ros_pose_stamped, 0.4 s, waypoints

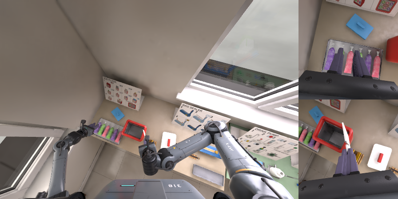R 198 22 381, 44 12 -89, 28 -96 0, 2. L 322 469 209, 50 -18 -85, -34 -94 0, 26. Base. Head 0 69. Camera 216 0 1103, 36 0 -93, 0 -100 0
right_pose: {position: {x: 0.1981, y: 0.0215, z: 0.3812}, orientation: {x: -0.962, y: -0.136, z: -0.233, w: 0.032}}
right_gripper: {position: 0.0021}
left_pose: {position: {x: 0.3218, y: 0.4691, z: 0.2087}, orientation: {x: 0.947, y: -0.165, z: 0.271, w: 0.048}}
left_gripper: {position: 0.0258}
base: {forward: 0.0000, left: 0.0000, turn_left: 0.000}
head: {pan: 0.001, tilt: 1.199}

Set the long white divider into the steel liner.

right_pose: {position: {x: 0.2353, y: 0.0718, z: 0.3839}, orientation: {x: -0.910, y: -0.340, z: -0.221, w: 0.084}}
right_gripper: {position: 0.0000}
left_pose: {position: {x: 0.3215, y: 0.4688, z: 0.2084}, orientation: {x: 0.947, y: -0.165, z: 0.271, w: 0.048}}
